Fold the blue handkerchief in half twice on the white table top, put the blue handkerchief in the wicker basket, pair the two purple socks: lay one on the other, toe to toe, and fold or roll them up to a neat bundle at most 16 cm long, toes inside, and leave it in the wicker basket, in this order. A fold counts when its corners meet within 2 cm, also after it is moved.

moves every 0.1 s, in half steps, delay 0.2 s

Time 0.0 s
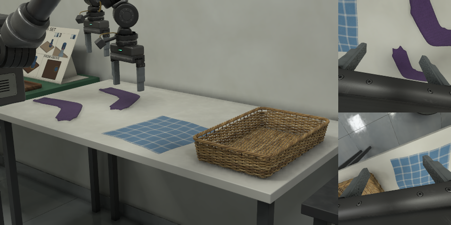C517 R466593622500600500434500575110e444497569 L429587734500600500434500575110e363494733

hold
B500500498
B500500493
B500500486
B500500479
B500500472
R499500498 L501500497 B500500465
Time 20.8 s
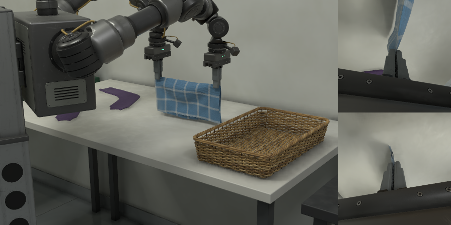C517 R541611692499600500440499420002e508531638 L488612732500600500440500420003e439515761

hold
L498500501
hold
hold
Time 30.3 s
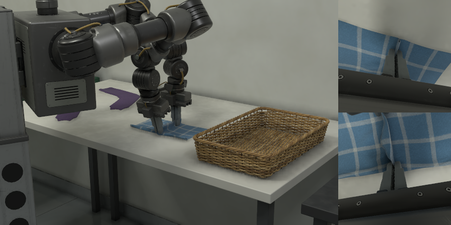C517 R488649678518595526581500442003e516544634 L504649700499600501581501441003e468548738

R500504500 L500504500
R500504500 L500504500
hold
hold
R501504502500500500515 L501504502500500500515
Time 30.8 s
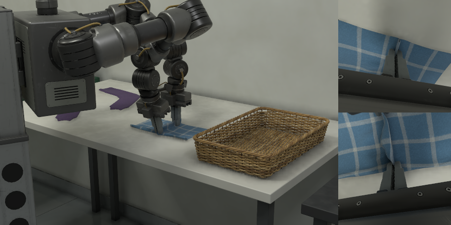C517 R488649678518595526581500442003e516544635 L504650700500600501581501441003e468548738

R502504504500500500531 L502506504500500500531
R503504503
R503504503498500501539 L502506504500500500530
R503504503 L503506503
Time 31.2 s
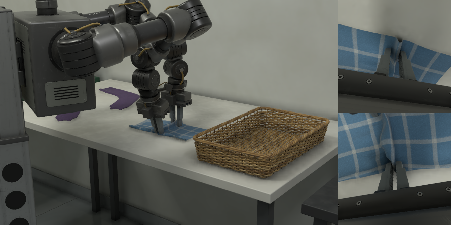C517 R488649679518595526581500442016e515544635 L504650700500600501581501441026e468548738

R504504505501500502523 L504506505501500502513
hold
R503504503 L503506503
R503504503500500500500 L502506504
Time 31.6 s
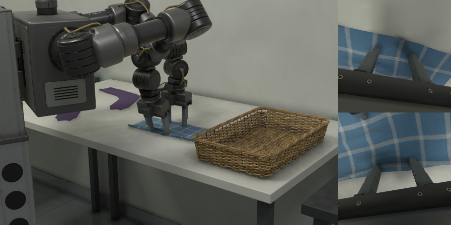C517 R489649679518595525581500442060e515544635 L504650701500600501581501441060e468548738

hold
hold
hold
R503494501 L501496502
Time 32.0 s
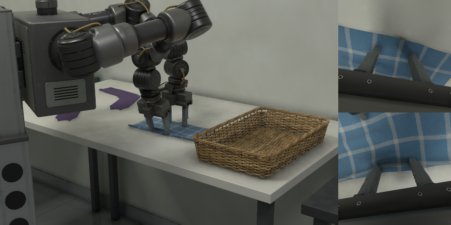C517 R489649680518595525581500441060e515544635 L504650701500600501581500441060e468548738

R503488503 L503490503500500500500
R503492507 L507492501
R502500505 L506500499
R500508504 L504508498
R501512502 L502512499
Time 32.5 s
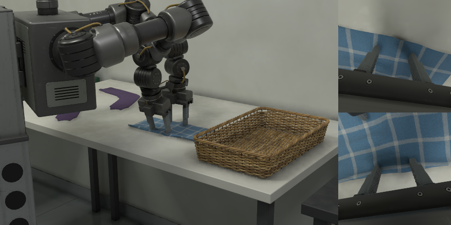C517 R489648680518595525581500442060e516543634 L505649701500600501581500441060e468548739

R501510502 L502510499
hold
hold
hold
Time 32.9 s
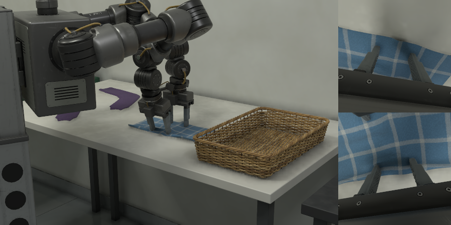C517 R489649681518595525581500442060e516544635 L506650701500600501581500441060e469549738

hold
R499506498500500500490 L498506501498500501490
R499506498500500500490 L497506499498500501490
R498506496498500501490 L497506497501500502490
R498506496498500501490 L498506495501500502490
R498506495500500500490 L498506496500500500490
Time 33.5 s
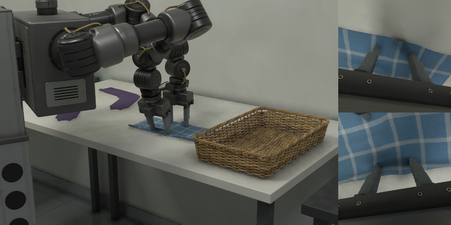C517 R489649681518595526581500442052e515545635 L506650701500600500581500441054e468549738

R498506495500500500490 L497506497498500501490
R498506496498500501490 L497506497498500501490
R498506496498500501490 L497506497501500502490
R498504496500500500490 L496504495501500502490
